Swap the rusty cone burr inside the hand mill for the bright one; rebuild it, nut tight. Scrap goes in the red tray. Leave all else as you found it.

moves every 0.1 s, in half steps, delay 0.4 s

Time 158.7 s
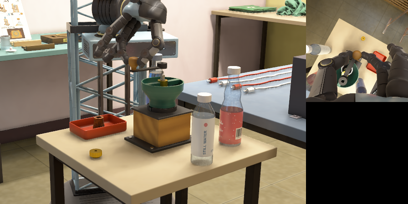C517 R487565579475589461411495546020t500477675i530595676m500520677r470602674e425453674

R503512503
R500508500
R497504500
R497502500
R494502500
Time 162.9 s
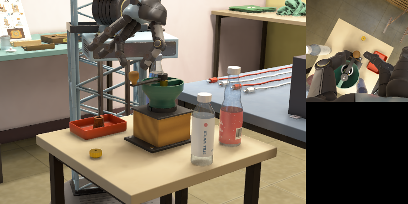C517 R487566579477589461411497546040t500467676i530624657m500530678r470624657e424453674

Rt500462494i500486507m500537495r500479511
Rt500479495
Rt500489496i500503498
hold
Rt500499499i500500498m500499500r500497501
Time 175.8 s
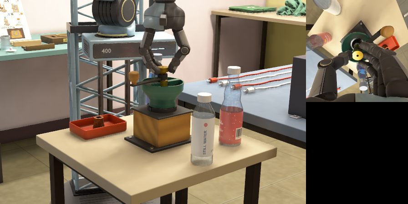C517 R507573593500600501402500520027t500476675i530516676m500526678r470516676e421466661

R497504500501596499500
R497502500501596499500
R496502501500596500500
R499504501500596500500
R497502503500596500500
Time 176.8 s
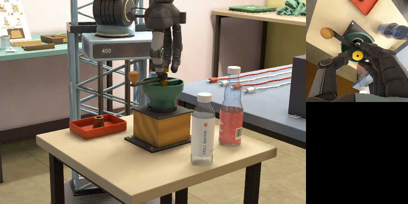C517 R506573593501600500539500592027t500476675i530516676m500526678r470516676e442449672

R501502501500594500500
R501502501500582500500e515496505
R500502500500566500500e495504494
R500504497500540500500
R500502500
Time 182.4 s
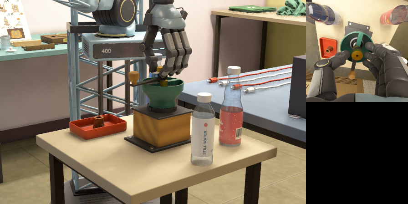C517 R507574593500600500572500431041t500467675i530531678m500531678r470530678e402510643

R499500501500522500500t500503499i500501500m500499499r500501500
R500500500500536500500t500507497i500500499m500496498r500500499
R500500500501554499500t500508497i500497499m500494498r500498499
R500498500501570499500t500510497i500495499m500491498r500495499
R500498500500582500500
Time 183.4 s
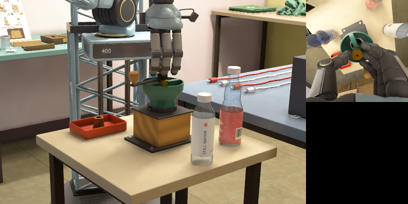C517 R506574594499600500513500401027t500475675i530519677m500526678r470519677e403503646

R500498497500588497500
R500498497500590497500
R499498496500590500500
R499498496500590500500e517462515
R497498497500592500500
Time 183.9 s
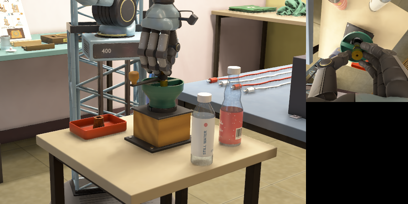C517 R507574594499600500438500421027t500474675i530517677m500525678r470517677e405494649

R497498497501592499500
R497498497501592499500
R497498497500592500500
R497498500500592500500
R497498500500594500500
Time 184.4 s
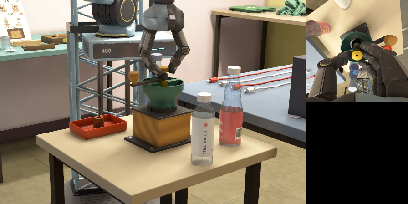C517 R507574594500600500400500492027t500474676i530517676m500525678r470517677e409483653

R497498500500594500500t500512497i500499500m500491498r500499500
R497498500500596500500
R497498500500596500500
R496500501500594500500t500511496m500490497
R496500501500594500500
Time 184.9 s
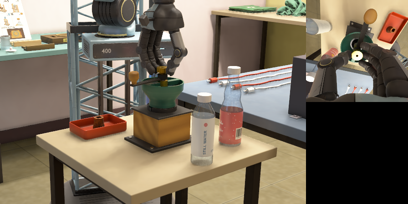C517 R507574593500600500428500569027t500475676i530517676m500525679r470517677e417471658

R497500503501598499500
R497500503501600499500
R497500503500600500500e540468522
R500500503500598500500
R500500503500598500500
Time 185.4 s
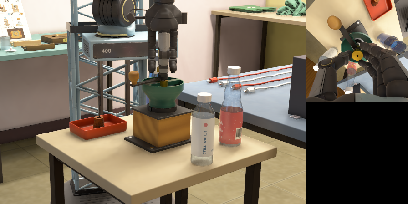C517 R506574593500600500506500600027t500476676i530516676m500525679r470516677e426460664

R500500503501600501500
R500500503501600501500
R500500503500598500500
R501500501500588500500e524486511
R501500501500570500500e504498502
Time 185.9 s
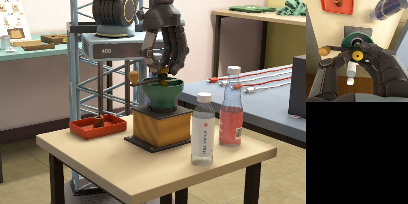C517 R506574593500600500582500557027t500476675i530516676m500526679r470516677e437452670

R500500500500544500500
R501500501500520500500
Rt500510497i500499500m500487497
hold
Rt500509497m500488497
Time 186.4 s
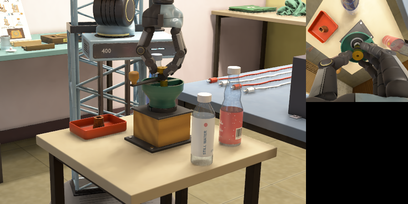C517 R506574593500600500599500484027t500476675i530516676m500526679r470516677e445447674

R503500500500496500500t500505499m500494499
R504502502500492500500t500501500i500501500m500501500
R506504503500478500500t500500499r500501500
R507504504500460500500t500500499i500502500m500502500
R506504503500436500500t500500499i500502500r500502500
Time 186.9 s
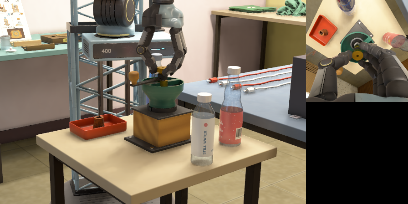C517 R506574593500600500598500479027t500476676i530515676m500526679r470516677e445447674

R503502500500416500500t500500499i500503500m500502500r500503500
R503502497500404500500t500497499i500507500m500505499r500507500e453528476
R501502499500400500500t500494500i500511501m500506499r500512501
R501500499500398500500t500494500i500511501m500503499
R500498500499398501500t500494500i500508501r500508501
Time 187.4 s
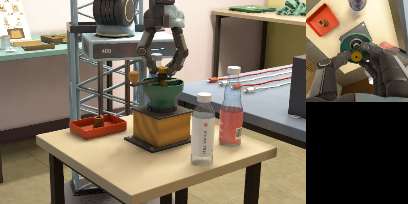C517 R506574594500600500599500515033t500472676i530517676m500528679r470517677e443449673

R499500499497400500500t500499500i500504501m500499500
R499500499500402500500t500501500i500502501
R499500499500404500500m500499500e453544473
R500500500500404500500
R499500501500406500500
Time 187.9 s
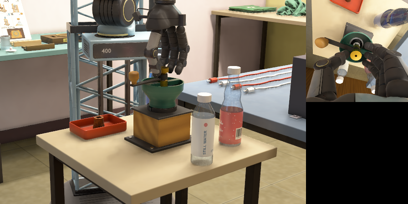C517 R507574594500600500549500587044t500465676i530529677m500532678r470529678e431456667

R500498500499406501500
R501500499499406501500
R500500500500406500500
R499500499500406500500
R497500500500408500500
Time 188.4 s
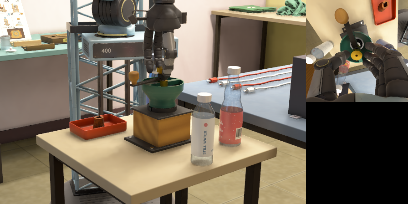C517 R507574594500600500465500594042t500466676i530531678m500531678r470530678e420467660

R500500500499410501500e472548479
R500500500499410501500
R500500500500410500500
R500500500500410500500
R500500500500410500500
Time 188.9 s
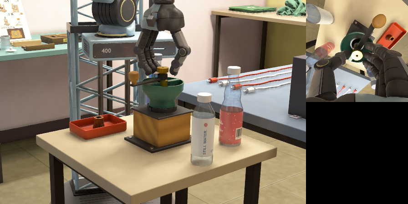C517 R507574594500600501406500535042t500466676i530531678m500531678r470530678e412478655

R500500500499410501500
R499500501499412501500
R500500500500412500500
R499500499500410500500e488546484
R500500500499410501500
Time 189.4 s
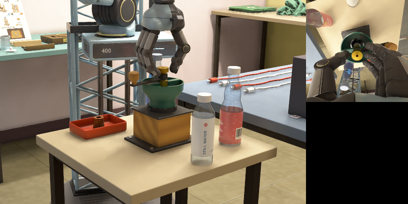C517 R507574594500600501411500455042t500466676i530531678m500531678r470530678e407490650

R499500501499410501500
R500500500500412500500
R500500500500414500500
R500502500499414501500e496538487
R501500501499414501500
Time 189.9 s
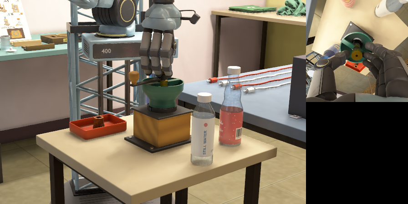C517 R507574594500600500472500404042t500466676i530531678m500531678r470530678e403500646

R500500500499418501500
R500500500499430501500
R499500501499450501500
R500500500501474501500
hold
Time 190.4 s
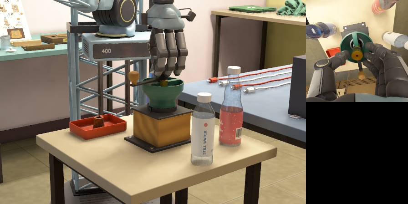C517 R507574594500600500548500412042t500466676i530531678m500531678r470530678e402510643

hold
hold
R499500499500504500500t500502500i500497500m500497500r500498500
R499500499500506500500t500506500i500494500m500494500r500494500
R500500500500506500500t500509500i500491500m500491500r500491500
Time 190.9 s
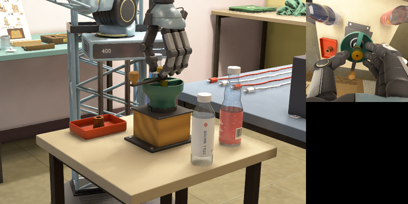C517 R507574594500600500573500431042t500466676i530531678m500531678r470530678e402513642

R499500501500508500500t500511500i500494500m500490500r500490500
R500500500500514500500t500504500i500495500m500499500r500496500
R500500500500522500500t500499500i500495500r500496500e499498501
R500500500500536500500t500503499i500498500m500496499r500500499
R500500500500554500500t500508497i500497499m500493498r500498499
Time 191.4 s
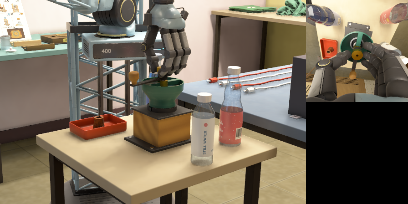C517 R507574593500600500570500428030t500472676i530524678m500526678r470524678e402513642

R500498500500570500500t500512496i500497498m500491498r500497499
R500498500501582499500r500497499
R499498499500586497500i500497499m500491497r500497499e501472510
R499498499499588499500t500511497
R500498497500588500500
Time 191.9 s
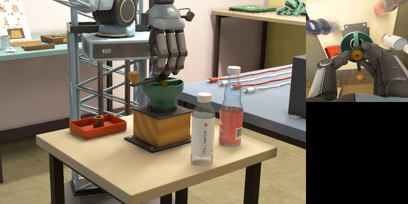C517 R507574594499600500542500409028t500474676i530519678m500525679r470520677e402510643

R500498497501588499500
R500498497501586499500m500491498
R499498499501588499500
R500498497500590500500t500512496m500492498e510464513
R497498497500590500500
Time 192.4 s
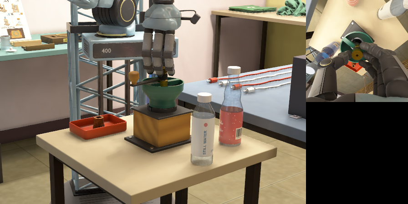C517 R507574594499600500466500406027t500474676i530516676m500525678r470517676e403502646

R497498497500590500500
R497498497500592500500
R497498497500592500500
R497498497499592499500
R497498497500592497500
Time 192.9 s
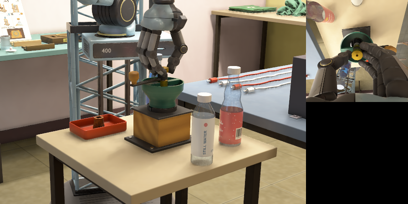C517 R507574594500600501409500459027t500475676i530516676m500525679r470517676e406492649

R496498498501592499500
R496498498501590499500
R496498498500592500500e523460522
R496498498500594500500
R497498500500596500500
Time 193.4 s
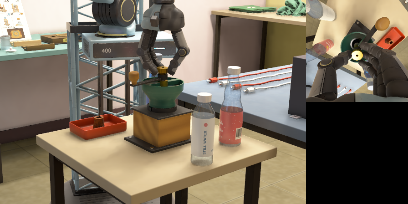C517 R507574594500600500409500541027t500475676i530516676m500525679r470517676e411480654

R496498501500596500500t500511496
R496498501500594500500m500491497
R497498503501594499500
R497498503501596499500m500490497
R497498503500596500500
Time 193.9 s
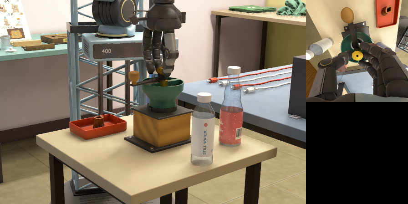C517 R507574593500600500471500596027t500475676i530516676m500525679r470517676e418469660

R500500503501598501500
R500500503501600501500m500489497r500499500e540468520
R500498503501600499500
R500498503500598500500
R500500503500598500500
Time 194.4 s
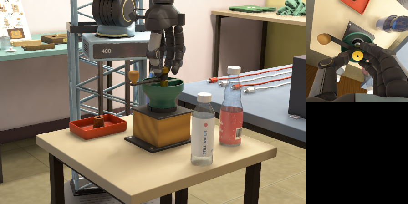C517 R506574593500600500554500584027t500476675i530516676m500526679r470517676e428458666

R501500501500592500500
R501498501500574500500
R500500500500550500500
R500498500500524500500
hold
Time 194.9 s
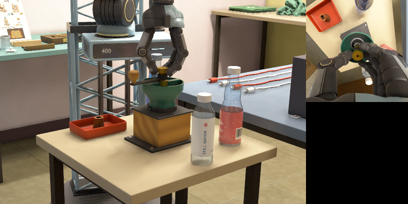C517 R506574593500600500600500510027t500476675i530516676m500526679r470516676e440450671

hold
R503500500500494500500t500508498m500491498
R504502502500488500500t500503499m500496499
R506504503500472500500t500499500m500501500
R507504502500452500500i500501500r500501500
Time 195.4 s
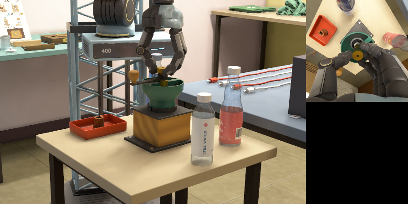C517 R506574593500600500598500479027t500476675i530516676m500526679r470516676e445447674

R504504502500428500500i500502500m500502500r500502500
R503502500500410500500t500500499m500502500e458526479
R503502500500402500500t500499499i500504500m500503500r500504500
R501500499500400500500t500495500i500509501m500506500r500509501
R501500499499398501500t500494499i500511501m500505499r500511501
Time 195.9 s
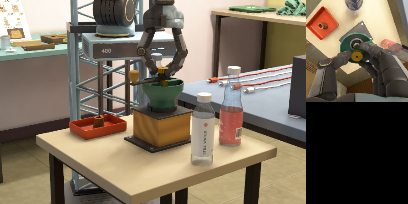C517 R506574593500600500600500505031t500473676i530516676m500527679r470516676e443449672

R501498501497398500500t500494500i500510501m500502499r500510501
R500500500500402500500t500497500i500506501r500506501e450540476
R497500500500402500500t500500501i500503501m500499500r500503501
R499500499500402500500m500499500r500502501
R500498500500404500500i500501500
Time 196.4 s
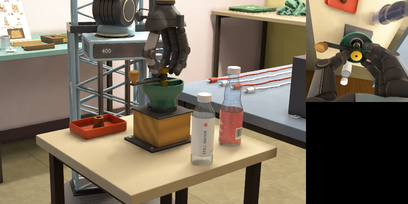C517 R507575593500600500559500581041t500468675i530526677m500532678r470526677e432456667

R500500500499406501500t500501500
R499502499499408501500
R500500500500408500500
R500498500500406500500
R500500500500406500500e468550478
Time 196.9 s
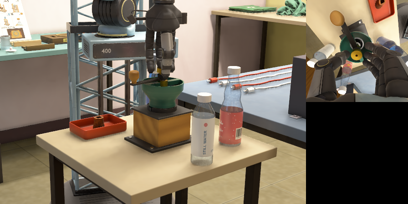C517 R507574594500600500475500597042t500467676i530530678m500531678r470530678e420466661

R500500500499408501500
R500500500499410501500
R500500500499410501500
R500500500500410500500
R499500499500410500500
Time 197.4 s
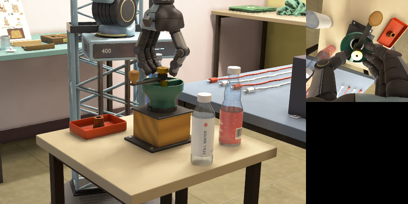C517 R507575594500600501411500545041t500467676i530531678m500531678r470530678e412478655

R500500500500410500500e482546481
R499500501499412501500
R500502500499412501500
R500500500500410500500
R500498500500410500500
